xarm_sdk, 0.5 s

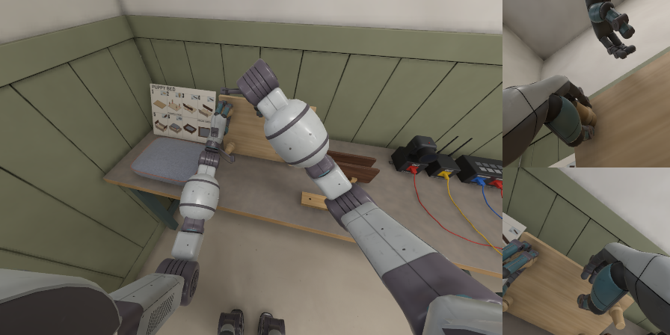R 743 17 1168, 32 -6 -94, 93 -16 33, 35, tips 21 31 153, 34 86 154, 9 87 154. L 829 177 1084, 99 -17 -3, -3 1 -100, 36, tips 21 -34 152, 35 -90 155, 8 -91 156. Base. Head 5 50. Camera 127 7 1526, 64 5 -76, 9 -100 0
right.set_servo_cartesian([743.1, 16.7, 1167.7, 160.7, 0.5, 80.3])
right.set_gripper_position(250)
right.move_thumb(21.3, 30.9, 152.7)
right.move_index(33.6, 85.7, 154.4)
right.move_middle(9.1, 86.8, 154.0)
left.set_servo_cartesian([828.7, 177.2, 1084.4, -91.7, 0.1, -99.6])
left.set_gripper_position(260)
left.move_thumb(20.6, -33.6, 152.3)
left.move_index(35.0, -89.5, 155.4)
left.move_middle(8.2, -91.3, 156.1)
base.move(0.0, 0.0, 0.0)
head.move(4.9, 50.0)

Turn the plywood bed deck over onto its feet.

right.set_servo_cartesian([832.0, 5.6, 1176.0, 179.8, 0.3, 80.2])
right.set_gripper_position(277)
right.move_thumb(20.9, 28.2, 153.1)
right.move_index(34.0, 87.0, 154.7)
right.move_middle(8.9, 87.8, 154.3)
left.set_servo_cartesian([831.4, 175.6, 1078.3, -90.7, 0.1, -99.4])
left.set_gripper_position(155)
left.move_thumb(25.4, -66.2, 141.2)
left.move_index(30.9, -65.6, 148.9)
left.move_middle(8.1, -67.5, 146.4)
base.move(0.0, -0.1, 0.0)
head.move(5.0, 49.9)
